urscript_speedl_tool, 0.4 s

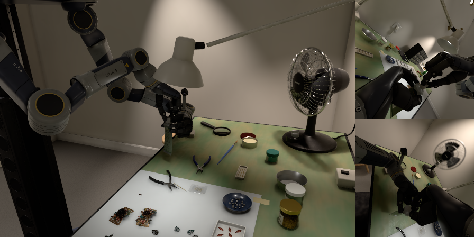R -46 326 887, -2 100 -3, 89 3 45, 3, tips 12 33 124, 20 58 125, 7 44 75, -10 42 67, -21 40 60. L -45 365 887, -71 -5 -70, -70 -1 71, 26, tips 15 -25 124, 24 -66 125, 6 -65 125, -10 -43 56, -22 -42 51. Camera 518, -1 35 94, 100 4 0

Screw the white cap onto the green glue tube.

speedl(in_tool([0.000, 0.000, 0.000, 0.00, 0.00, 0.00]), a=5) # right
rq_move(244) # right
set_thumb([-0.001, -0.030, 0.007]) # right
set_index([-0.009, 0.028, 0.007]) # right
set_middle([0.000, 0.000, 0.000]) # right
set_ring([0.000, 0.000, 0.000]) # right
set_little([0.000, 0.000, 0.000]) # right
speedl(in_tool([0.000, 0.000, 0.000, 0.00, 0.00, 0.00]), a=5) # left
rq_move(227) # left
set_thumb([0.000, 0.000, 0.000]) # left
set_index([0.000, 0.000, 0.000]) # left
set_middle([0.000, 0.000, 0.000]) # left
set_ring([0.000, 0.000, 0.000]) # left
set_little([0.000, 0.000, 0.000]) # left
